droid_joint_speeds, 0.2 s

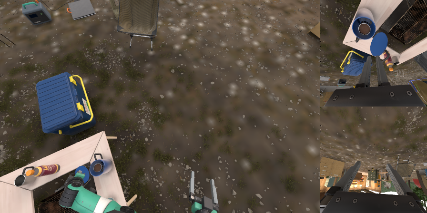R joints -1 -48 140 -1 -43 1, 217 -199 810, 75 0 -66, 0 100 0, 80. L joints 93 -35 117 0 -52 -6, -11 406 681, -2 50 -86, -100 3 4, 13. Torso joints 228. Base. Camera 252 19 1439, 34 13 -93, 35 -94 0

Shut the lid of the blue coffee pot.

[-0.02, 0.00, 0.00, -0.02, 0.00, 0.02, 0.00, 0.53, 0.48, -0.34, -0.01, -0.01, -0.10, 1.00, 0.000, 0.000, 0.000, 0.00]
